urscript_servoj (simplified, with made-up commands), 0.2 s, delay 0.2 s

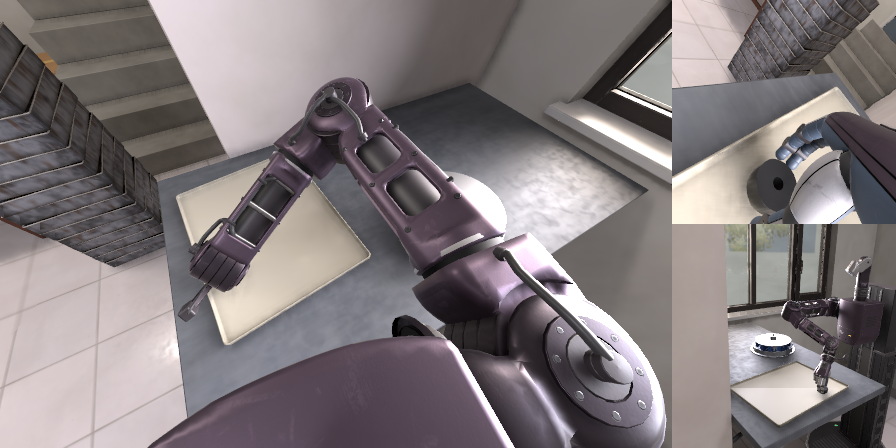R joints 94 -1 -116 118 42 -69 104, 365 147 32, 0 0 -100, 85 52 0, 51, tips 12 7 105, 20 71 106, 5 70 106, -8 34 56, -18 33 50. Torso joints 621. Base. Head -20 57. Camera 116 -24 508, 51 -18 -84, -34 -94 0
servoj([1.6492, -0.0122, -2.0193, 2.0535, 0.7273, -1.2074, 1.8101])
rq_move(94)
set_thumb([0.012, 0.007, 0.105])
set_index([0.020, 0.071, 0.106])
set_middle([0.005, 0.070, 0.106])
set_ring([-0.008, 0.034, 0.056])
set_little([-0.018, 0.033, 0.050])
set_torso([0.621])
set_base([0.000, 0.000, 0.0000])
set_head([-0.3497, 1.0016])

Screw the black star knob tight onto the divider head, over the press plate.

servoj([1.6537, -0.0195, -2.0363, 2.0502, 0.7187, -1.1970, 1.8271])
rq_move(131)
set_thumb([0.012, 0.012, 0.105])
set_index([0.020, 0.064, 0.106])
set_middle([0.005, 0.061, 0.106])
set_little([-0.018, 0.033, 0.049])
set_torso([0.618])
